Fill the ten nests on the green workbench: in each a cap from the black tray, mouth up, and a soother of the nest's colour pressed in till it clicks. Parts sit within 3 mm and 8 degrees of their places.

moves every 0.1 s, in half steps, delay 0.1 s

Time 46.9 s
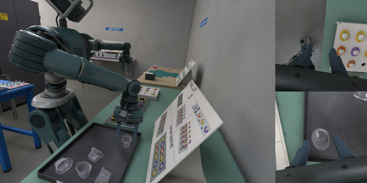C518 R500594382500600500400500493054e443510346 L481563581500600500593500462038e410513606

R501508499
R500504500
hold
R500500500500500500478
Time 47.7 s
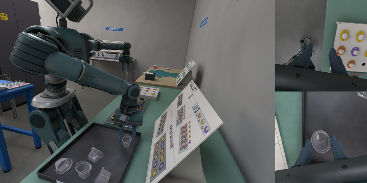C518 R500596382500600500400500493038e443511346 L481563581500600500593500462038e410513606

R500498500
R500492500
R500472500500500500497
R500452503
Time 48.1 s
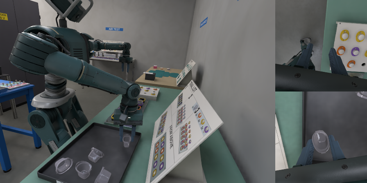C518 R500596382500600500400500493035e443511346 L481563581500600500593500462038e410513606

R501442524500504500500
R503446551500510500500
R504462581500516500500
R504478603500520500500e558482538
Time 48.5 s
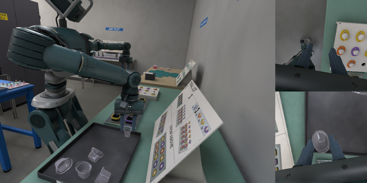C518 R500585387500600500400500496035e443508346 L481563581500600500593500462038e410513606

R503492616500522500500e568486548
R503498616499524499500e569490555
R501506612500524500500e569496564
R503510602501520499500
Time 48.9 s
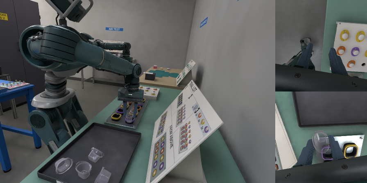C518 R501582410500600499401500512035e457505356 L481563581500600500593500462038e410513606

R503518576501514499500
R500522548501508499500
R500516523
hold
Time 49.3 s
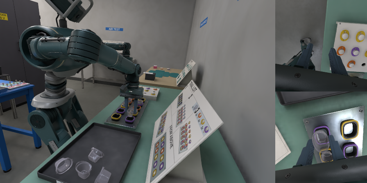C518 R501585427500600499403500523035e467506367 L481563581500600500593500462038e410513606

hold
hold
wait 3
R501500499
hold
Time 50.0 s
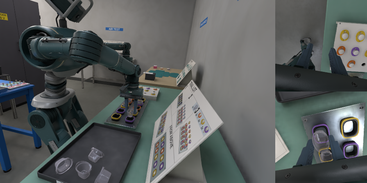C518 R501586428500600500403500524035e467507367 L481563581500600500593500462038e410513606

hold
hold
R499516501
R499530504501502501500
R499534504
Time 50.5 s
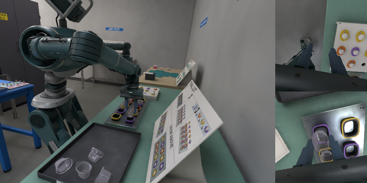C518 R501587428500600500403500524035e467507367 L481563581500600500593500462038e410513606

R500528503500500500500
R499520501
R500512500500500500516
hold
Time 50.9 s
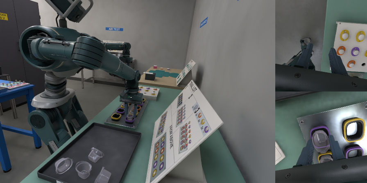C518 R501593428500600500403500524035e468510368 L481563581500600500593500462038e410513606

hold
hold
hold
R500496500
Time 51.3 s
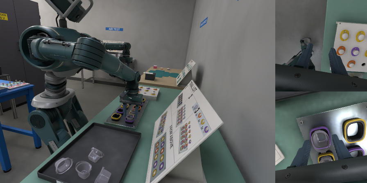C518 R501594428500600500403500524051e468511368 L481563581500600500593500462038e410513606

R500488500
R500468500
R499452493
R487450465493502504500
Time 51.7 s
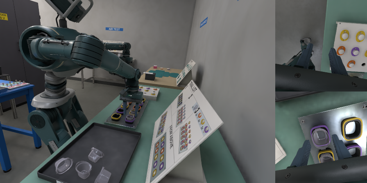C518 R501589428500600500403500524051e468509368 L481563581500600500593500462038e410513606

R472460429486504508516e469468466
R460476398480506511500e456476453
R453488383476508513500e449484449
R449496376473508516500e446492449
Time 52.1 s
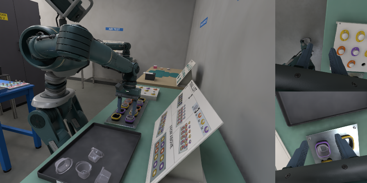C518 R496582415495600492404497527062e461504361 L481563581500600500593500462038e410513606

R449498373473508516500e445496453
R449498373472508514500e443500458
R449500373472508514500e443504460
R449504376472508514500e446508466
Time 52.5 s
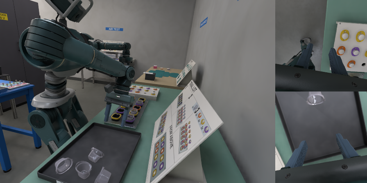C518 R483582386482594472406492534067e449503350 L481563581500600500593500462038e410513606

R453510385473508513500e450516470
R463520412480506508500e460528477
R476526442489502506500e476526487
R489520469494500503500
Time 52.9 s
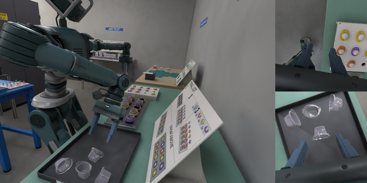C518 R475585365473588460409491540067e438506344 L481562581500600500593500462038e410513606

hold
hold
hold
hold
R499526504
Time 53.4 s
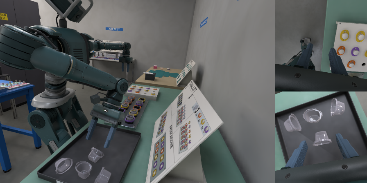C518 R474586362473587458409491540067e437508343 L481563581500600500593500462038e410513606

R497550506
R497554506e516528504
R500544503
R499532501
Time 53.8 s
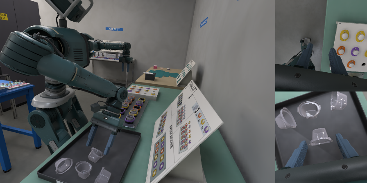C518 R473595363472586458409490540067e439511344 L481563581500600500593500462038e410513606

R500520500501500499478
hold
R500502500500500500500
hold
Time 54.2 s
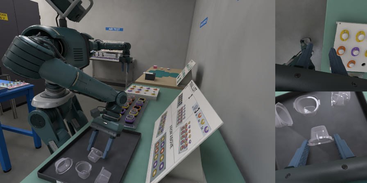C518 R473599363473587459409491540056e440513344 L481563581500600500593500462038e410513606

hold
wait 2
R500498500
R500492500500500500496
R501472499
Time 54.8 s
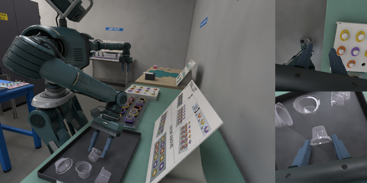C518 R473599363473587458409491540047e440513344 L481563581500600500593500462038e410513606

R503448503
R508430520499506493500
R517426542499512482500
R528442576500522466500
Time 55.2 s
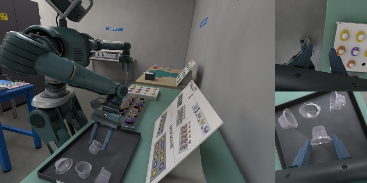C518 R474589365474587459409493542047e438511343 L481563581500600500593500462038e410513606

R538462606501532453500
R545482622504538445500e562488537
R547496626508540443500e569490544
R547500626514542443500
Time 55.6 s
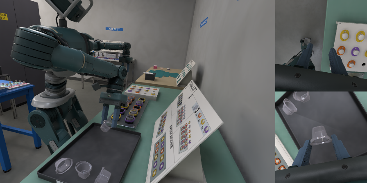C518 R482580385494592462422519560047e445508347 L481563581500600500593500462038e410513606

R547502626517542443500
R547502629520542443500
R547502629523542446500e575518578
R545500627527540448500e569522586
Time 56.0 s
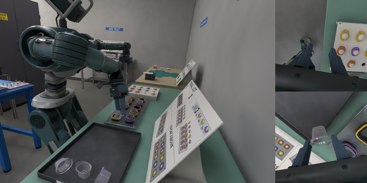C518 R490580408518593468452537579047e461509360 L481562581500600500593500462038e410513606

R547500626530538448500e562530590 Le500500500
R547500626532538448500e554540596
R547500626537538449500e545544599
R545504622537534452500e535546600
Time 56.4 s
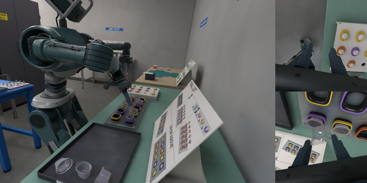C518 R502580438547585476496529596047e475515380 L481562581500600500593500462038e410513606

R540510613535530456500e524552598
R531518585525520469500e513542575
R520526554516510482500e507520552
R511520525507504493500e504502527
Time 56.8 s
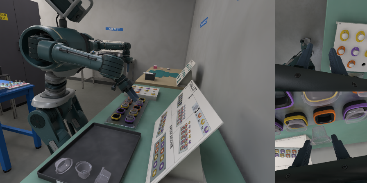C518 R510582461566573482522504597047e481525400 L481563581500600500593500462038e410513606

hold
hold
hold
hold
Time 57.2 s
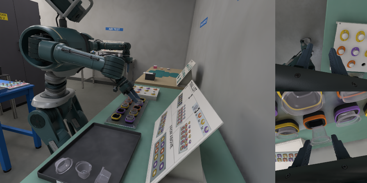C518 R512585464568571483524500597047e481525403 L481563581500600500593500462038e410513606

R504510493
R507520487497500500500
R504534490
R501540496
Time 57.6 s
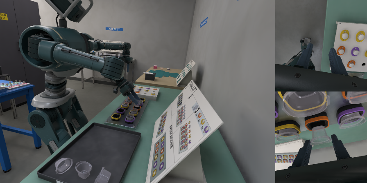C518 R512587463568571482524501597047e481526402 L481563581500600500593500462038e410513606

R500530500
R500516500500500500513
R500506500
hold
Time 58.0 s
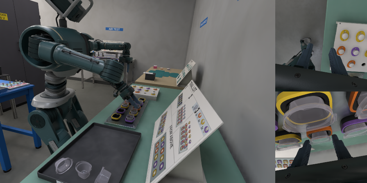C518 R513593462568571482524501597050e480530403 L481563581500600500593500462038e410513606

hold
hold
R500496500
R500488500
R500468500
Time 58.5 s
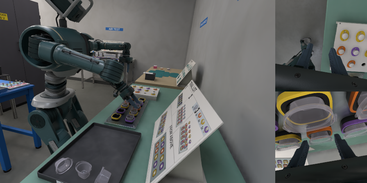C518 R513593462568571482524501597060e480530403 L481563581500600500593500462038e410513606

R500452494
R491452463
R484462428500500503506
R477476395499498504500e474468395
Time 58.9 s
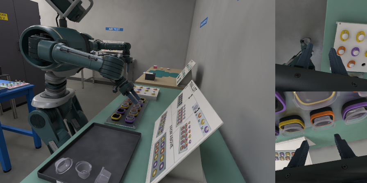C518 R511584458568571482524501597061e480525399 L481563581500600500593500462038e410513606

R473488377499498504500e459468383
R472498370497498506500e443468376
R472500370497498506500
R472500370497498506500
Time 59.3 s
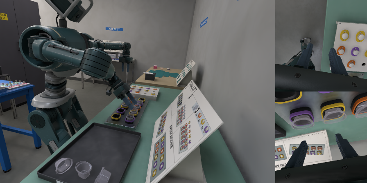C518 R505581432566573483522503597066e472518374 L481563581500600500593500462038e410513606

R470500368497498506500
R470500368496498504500e375478395
R469500367496500504500e359480407
R470500368497500506500
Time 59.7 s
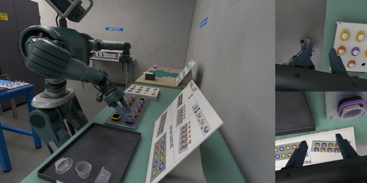C518 R498581404564575483520505598066e449514349 L481563581500600500593500462038e410513606

R469500367497498506500
R467502369497498506500
R467502369496498507500
R469502367496498507500
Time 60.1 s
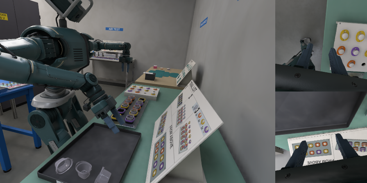C518 R493581381562577483519506598066e413514336 L481563581500600500593500462038e410513606

R467502369497498506500
R469508373499498507500
R472514384
R479522411499498504500
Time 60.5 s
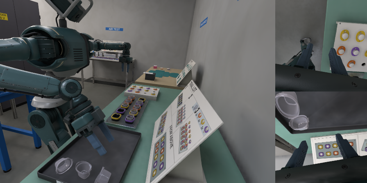C518 R485582350558579483517508598066e387516338 L481563581500600500593500462038e410513606

R486528443
R493520473
R497508492
hold
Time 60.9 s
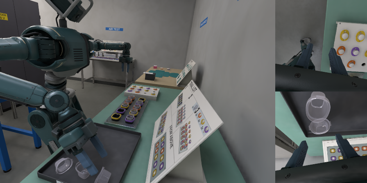C518 R482586339558580483516509598066e383515339 L481563581500600500593500462038e410513606

hold
hold
hold
R501500501
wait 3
R503522500500502500500
